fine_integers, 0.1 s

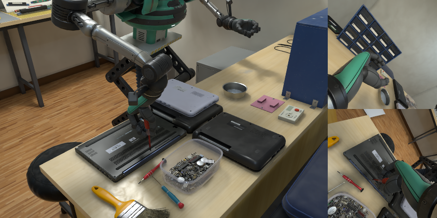R 335 -527 84, 27 14 -95, -96 -2 -27, 10, tips 15 33 124, 24 58 125, 6 56 125, -10 44 56, -22 42 50. L 363 211 207, 37 -93 -2, -93 -36 -3, 42, tips 15 -18 124, 23 -75 126, 6 -75 125, -10 -40 66, -21 -39 60. Base. Camera 765 -1092 584, -47 72 -51, 84 54 -2
33534,-52684,8428,-20527,19725,-1382,972,1539,3255,12399,2419,5820,12527,574,5632,12479,-1011,4408,5587,-2161,4234,5044,36285,21139,20686,14869,-10495,14892,4179,1451,-1808,12449,2322,-7485,12555,588,-7489,12541,-1017,-4044,6613,-2140,-3876,5963,0,0,0

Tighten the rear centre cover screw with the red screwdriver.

33633,-52549,8197,-18853,21440,-1591,57,1560,4952,11824,2187,4939,12216,558,5056,12200,-994,4358,5571,-2118,4236,5049,36320,21126,20671,14873,-10494,14887,4202,1455,-1816,12451,2321,-7490,12553,586,-7495,12537,-1022,-4052,6563,-2108,-3878,5962,5,3,2
